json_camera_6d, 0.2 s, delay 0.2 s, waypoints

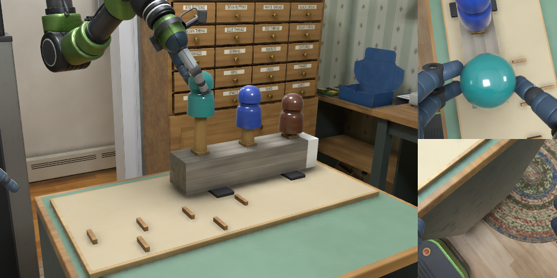R -378 105 775, 55 82 13, -13 24 -96, 126, tips 0 -75 146, 12 74 147, -12 74 147. L -21 -116 938, 47 78 42, 26 33 -91, 48, tips 0 33 145, 12 -32 147, -12 -32 146. Base. Camera 433, 2 -95 -32
{"right": {"position": [-0.378, 0.105, 0.775], "rotation": [0.824, -0.514, -0.241, -0.130, 0.242, -0.962], "gripper": 0.126, "thumb": [0.000, -0.075, 0.146], "index": [0.012, 0.074, 0.147], "middle": [-0.012, 0.074, 0.147]}, "left": {"position": [-0.021, -0.116, 0.938], "rotation": [0.845, -0.532, 0.052, 0.263, 0.330, -0.907], "gripper": 0.048, "thumb": [0.000, 0.033, 0.145], "index": [0.012, -0.032, 0.147], "middle": [-0.012, -0.032, 0.146]}, "base": [0.000, 0.000, 0.000]}

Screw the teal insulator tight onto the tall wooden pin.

{"right": {"position": [-0.376, 0.105, 0.775], "rotation": [0.823, -0.514, -0.240, -0.130, 0.241, -0.962], "gripper": 0.126, "thumb": [0.000, -0.075, 0.146], "index": [0.012, 0.074, 0.147], "middle": [-0.012, 0.074, 0.147]}, "left": {"position": [-0.019, -0.117, 0.933], "rotation": [0.643, -0.664, 0.383, 0.667, 0.239, -0.706], "gripper": 0.031, "thumb": [0.000, 0.023, 0.144], "index": [0.012, -0.024, 0.146], "middle": [-0.012, -0.025, 0.146]}, "base": [0.000, 0.000, 0.000]}
